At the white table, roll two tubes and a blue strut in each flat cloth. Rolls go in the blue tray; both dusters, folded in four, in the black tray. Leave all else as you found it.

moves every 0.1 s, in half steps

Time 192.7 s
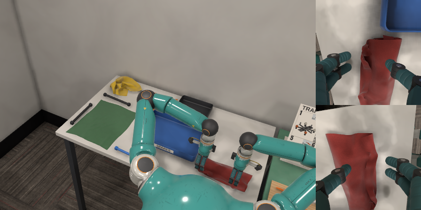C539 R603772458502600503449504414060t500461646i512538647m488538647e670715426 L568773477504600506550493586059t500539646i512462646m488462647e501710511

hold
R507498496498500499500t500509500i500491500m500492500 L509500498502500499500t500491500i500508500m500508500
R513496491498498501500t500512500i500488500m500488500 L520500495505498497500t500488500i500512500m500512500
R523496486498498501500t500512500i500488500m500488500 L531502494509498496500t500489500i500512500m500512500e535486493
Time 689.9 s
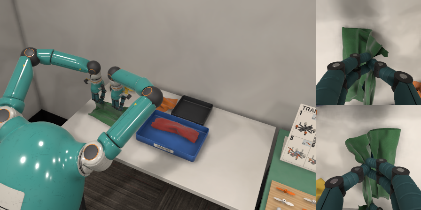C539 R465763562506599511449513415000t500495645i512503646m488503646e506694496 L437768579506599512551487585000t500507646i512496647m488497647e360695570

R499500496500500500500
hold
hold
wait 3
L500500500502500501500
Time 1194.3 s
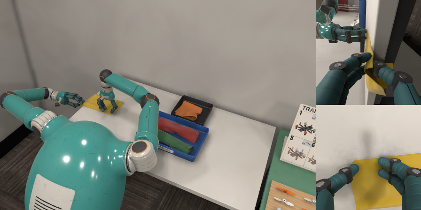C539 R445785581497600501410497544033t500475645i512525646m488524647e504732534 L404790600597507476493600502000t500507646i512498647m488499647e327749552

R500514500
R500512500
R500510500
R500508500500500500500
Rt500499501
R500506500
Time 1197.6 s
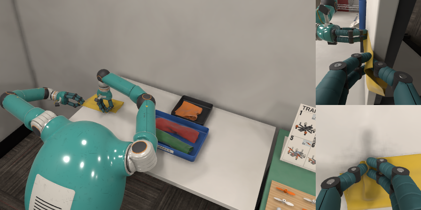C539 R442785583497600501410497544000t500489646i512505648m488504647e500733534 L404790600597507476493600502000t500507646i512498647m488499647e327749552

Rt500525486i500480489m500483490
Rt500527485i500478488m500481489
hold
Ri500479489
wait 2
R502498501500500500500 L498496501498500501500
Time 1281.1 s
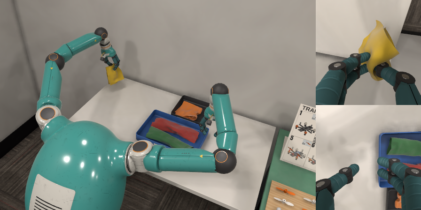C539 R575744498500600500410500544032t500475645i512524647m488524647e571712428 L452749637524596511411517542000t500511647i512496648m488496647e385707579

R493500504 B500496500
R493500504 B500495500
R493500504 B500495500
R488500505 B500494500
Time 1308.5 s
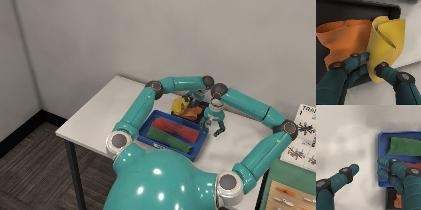C539 R575744498500600500410500543032t500475645i512524647m488524647e637703460 L562773584473589536418459539000t500511647i512496648m488496647e508713534

L511504497501500502500
L512504495503500505500
L512506493503500505500
L512506493503500505500
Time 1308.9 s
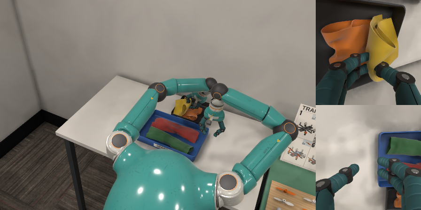C539 R575744498500600500410500543032t500475645i512524647m488524647e637703460 L564774583470588538419456538000t500511647i512496648m488496647e512714532

L512506495503500505500
L512506495502500507500
L514508494502500507500
L514510494503500505500
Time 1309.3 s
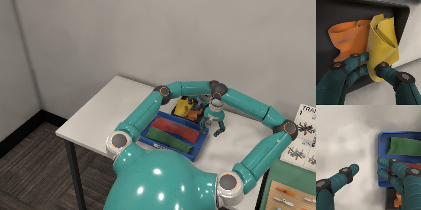C539 R575744498500600500410500543032t500475645i512524647m488524647e637703460 L567776581466586540421452537000t500511647i512496648m488496647e517717530

L512510493503500505500
L510510493503500505500
L510508494
L509508496501500502500
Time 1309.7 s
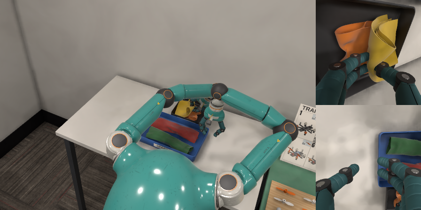C539 R575744498500600500410500543032t500475645i512524647m488524647e637703460 L569778580464584541422449537000t500511647i512496648m488496647e521719527

L509506496501500502500
L507506496501500502500
L504504499501500502500
hold
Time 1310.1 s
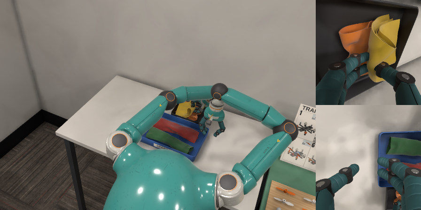C539 R575744498500600500410500543032t500475645i512524647m488524647e637703460 L571779580463583541423447536000t500511647i512496648m488496647e524721526

L500500500
hold
hold
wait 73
L502500501
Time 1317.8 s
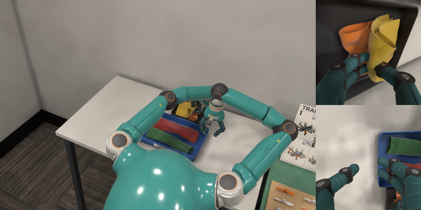C539 R575744498500600500410500543032t500475645i512524647m488524647e637703460 L571779580463583542423447536000t500511647i512496648m488496647e524721526

L504502499
hold
L504502499
L504502499
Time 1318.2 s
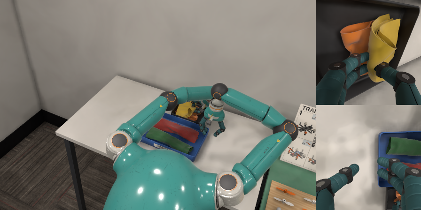C539 R575744498500600500410500543032t500475645i512524647m488524647e637703460 L571779580463583542423447536000t500511647i512496648m488496647e525722525

hold
L502502499
hold
hold
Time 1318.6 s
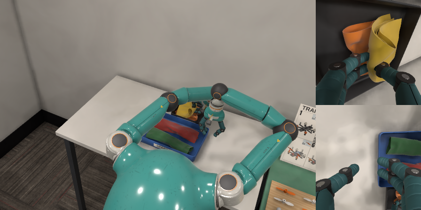C539 R575744498500600500410500543032t500475645i512524647m488524647e637703460 L572779579463583542423447536000t500511647i512496648m488496647e526722524

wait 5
L496498501t500473484i500522487m500520489
L493498504t500483491i500511493m500510494
L492496506t500497497i500497497m500497498
L493496504t500499499i500496499m500495500
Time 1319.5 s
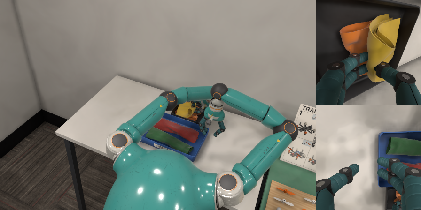C539 R575744498500600500410500543032t500475645i512524647m488524647e637703460 L571779580463583542423447536000t500511646i512494647m488494646e525721525

L493494502t500508500i500488499m500488500
L496492501t500505500i500492500m500492500
L500492500t500508500i500490500m500491500
L505492497499500498500t500504500i500495500m500496500
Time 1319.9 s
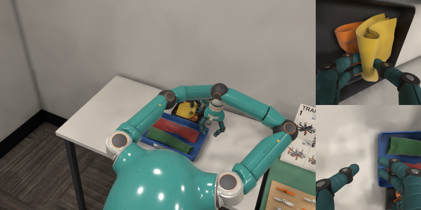C539 R575744498500600500410500543032t500475645i512524647m488524647e637703460 L570778580463583542423447536015t500516645i512484646m488484646e524720526

L509494496497500495500i500498500
L512494495497500495500
L514494494497500495500
L515494492498500493500
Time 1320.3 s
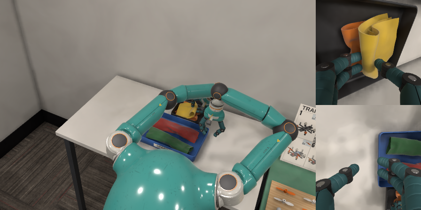C539 R575744498500600500410500543032t500475645i512524647m488524647e637703460 L572776579465585540421451537020t500519646i512482646m488482646e524720525

L512494493496500493500
L512492493496500493500
L512492493496500493500
L510492494496500491500t500501500i500499500m500499500
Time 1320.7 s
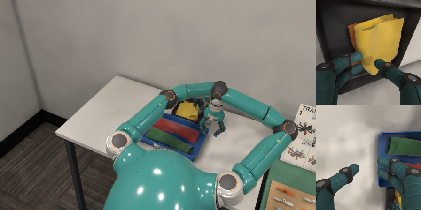C539 R575744498500600500410500543032t500475645i512524647m488524647e637703460 L575775577470588538419456538020t500519646i512482646m488482646e524719525

L505492497496500493500
L503490497498500493500
L503488497498500493500
L501488498497500495500
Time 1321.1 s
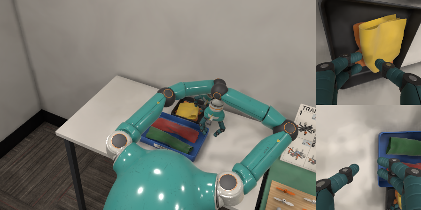C539 R575744498500600500410500543032t500475645i512524647m488524647e637703460 L576773577475590536416461539022t500520646i512481646m488481646e522717526

L501488498497500495500
L501488498497500495500
L501488498497500495500
L501488498497500495500
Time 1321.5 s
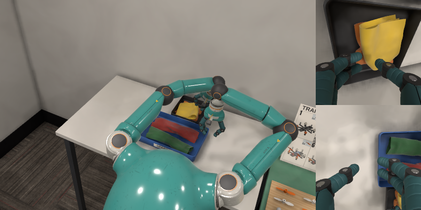C539 R575744498500600500410500543032t500475645i512524647m488524647e637703460 L576770576478592534415465540022t500520646i512481646m488481646e520715527

L501488498497500495500
L499488498
L499490498499500498500
L498492499499500498500
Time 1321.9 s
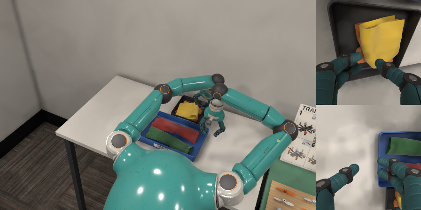C539 R575744498500600500410500543032t500475645i512524647m488524647e637703460 L576768576481593532414468541022t500520646i512481646m488481646e518713528

L500496500
hold
hold
hold
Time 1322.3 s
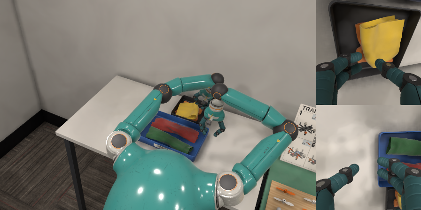C539 R575744498500600500410500543032t500475645i512524647m488524647e637703460 L576767576481593532414469541022t500520646i512481646m488481646e518713528

L494490498499500498500t500504500i500496500m500496500
L491480495497500495500
L487474494498500493500
L486474492498500493500
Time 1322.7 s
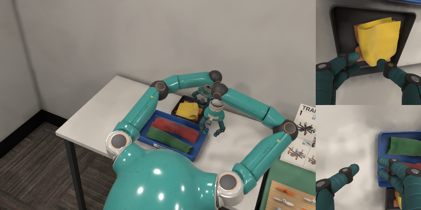C539 R575744498500600500410500543032t500475645i512524647m488524647e637703460 L574763575485594531413472541029t500524646i512478646m488478647e514710530

L481470493496500491500
L477470492494500490500t500504500i500496500m500496500
L476474491494500490500t500508500i500492500m500492500e457470511
L474478488496500491500t500507500e456472510
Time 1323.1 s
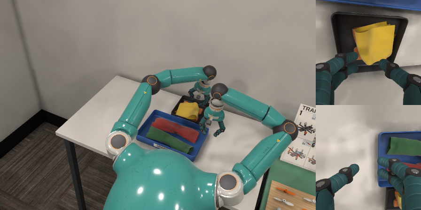C539 R575744498500600500410500543032t500475645i512524647m488524647e637703460 L570757573492596528411480542039t500529646i512473647m488473647e505704533

L470480487496500491500e448482514
L468482487494500490500
L466484486493500490500
L467486484493500490500
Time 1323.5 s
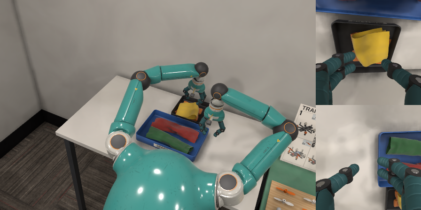C539 R575744498500600500410500543032t500475645i512524647m488524647e637703460 L564754570498597525410487543045t500532646i512470647m488470647e493701536

L467488484494500490500
L466490486494500490500
L466492486494500490500
L468496487496500493500
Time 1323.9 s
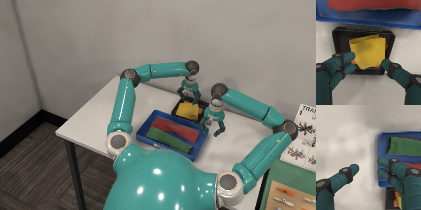C539 R575744498500600500410500543032t500475645i512524647m488524647e637703460 L557752567506598521410496543045t500532646i512469647m488469647e481700537

L474498488496500493500
L477498492
L485500496499500498500
hold
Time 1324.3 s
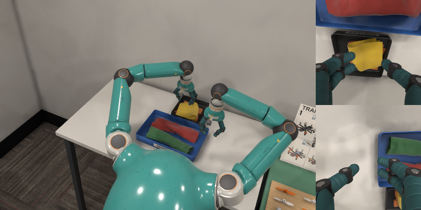C539 R575744498500600500410500543032t500475645i512524647m488524647e637703460 L552751565510598519410500543045t500532646i512469647m488469647e474700538

L500500500
hold
L498498499t500504500i500496500m500496500
L488496497t500508500i500493500m500493500
L477492493t500507500i500493500m500493500
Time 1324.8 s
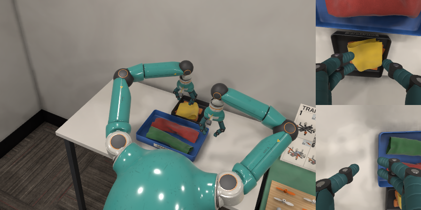C539 R575744498500600500410500543032t500475645i512524647m488524647e637703460 L551751565509598519410500543051t500535646i512467647m488467647e472700538

L467488491
L459484490
L455484489
L453484489498500501500
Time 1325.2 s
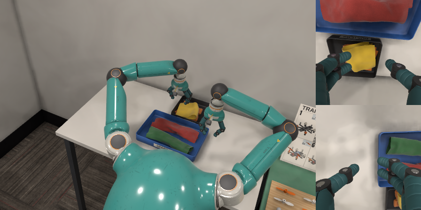C539 R575744498500600500410500543032t500475645i512524647m488524647e637703460 L543748563509598519410500543059t500539646i512462647m488462647e464699537

L449484490
L445484489
L443486490
L440488491t500504500i500496500m500496500
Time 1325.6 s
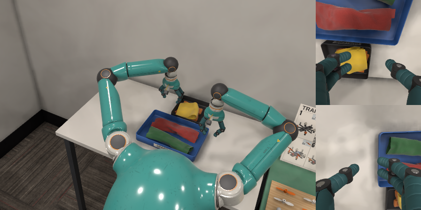C539 R575744498500600500410500543032t500475645i512524647m488524647e637703460 L533745560509598518410500543060t500539646i512462647m488462647e453698535

L438490491t500510500i500490500m500490500e443498480
L438492491
L438492493
L435492494
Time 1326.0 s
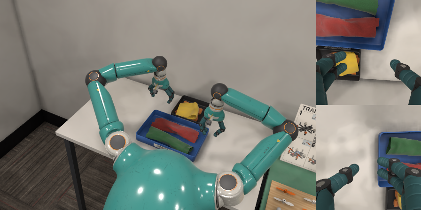C539 R575744498500600500410500543032t500475645i512524647m488524647e637703460 L518743559509598518410500543078t500548646i512453647m488453647e441699530

L435492494
L437492495
L441494496
L441494496
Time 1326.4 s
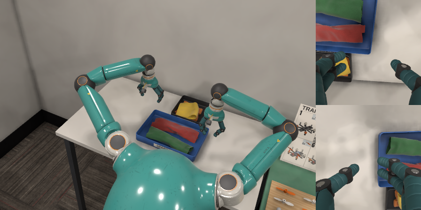C539 R575744498500600500410500543032t500475645i512524647m488524647e637703460 L505741558509598518410500543079t500549646i512453647m488453647e430702525

L443496496
L447498497
L452498499
L456498500
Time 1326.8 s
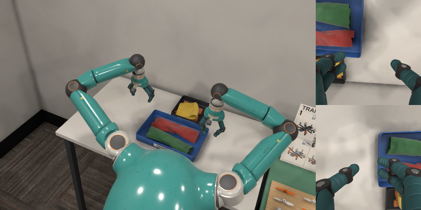C539 R575744498500600500410500543032t500475645i512524647m488524647e637703460 L493740557509598518410500543079t500549646i512453647m488453647e421705520

L461500499
L466500501
L479500500
hold
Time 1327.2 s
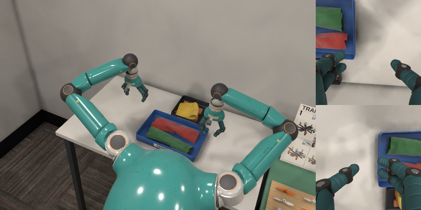C539 R575744498500600500410500543032t500475645i512524647m488524647e637703460 L487740557509598518410500543079t500549646i512453647m488453647e417707516

hold
hold
hold
hold
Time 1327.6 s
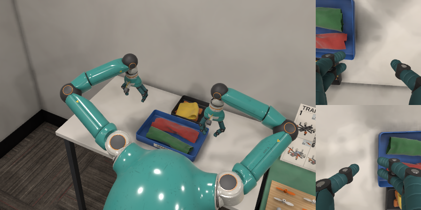C539 R575744498500600500410500543032t500475645i512524647m488524647e637703460 L486740557509598518410500543079t500549646i512453647m488453647e417707516

hold
hold
hold
hold
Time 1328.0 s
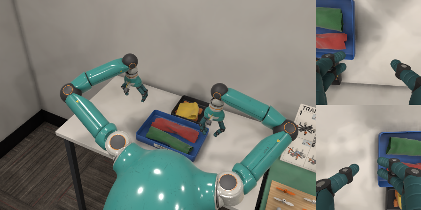C539 R575744498500600500410500543032t500475645i512524647m488524647e637703460 L486740557509598518410500543079t500549646i512453647m488453647e417707516

done
